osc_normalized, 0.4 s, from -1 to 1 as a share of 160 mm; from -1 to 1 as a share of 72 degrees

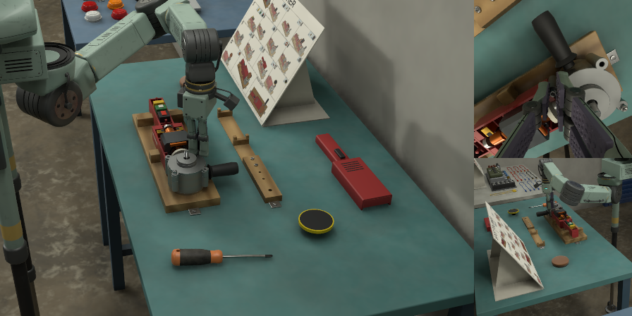R 532 -172 102, 0 0 -100, -54 -84 0, 8. Base. Camera 178 -1494 974, 26 79 -55, 95 -30 3

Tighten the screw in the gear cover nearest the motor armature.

[-0.009, -0.012, -0.001, -0.001, -0.002, -0.381, 1.00, 0.000, 0.000, 0.000]
